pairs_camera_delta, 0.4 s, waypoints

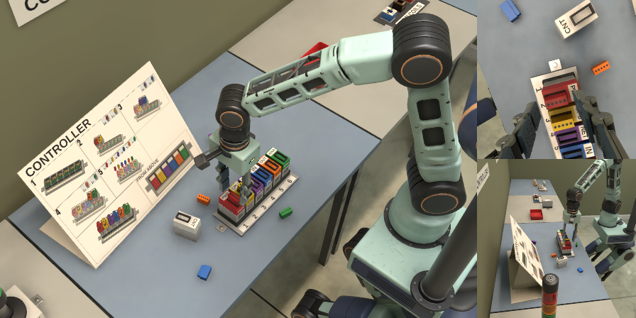R -10 71 1262, -1 61 79, -76 -52 39, 49. Base. Camera 1167, 0 -62 -79

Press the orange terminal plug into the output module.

position x=-36 y=-26 z=+7 rotation rx=+0.1 ry=-3.1 rz=-3.8 | base forward=+0 left=+0 turn_left=+0.0
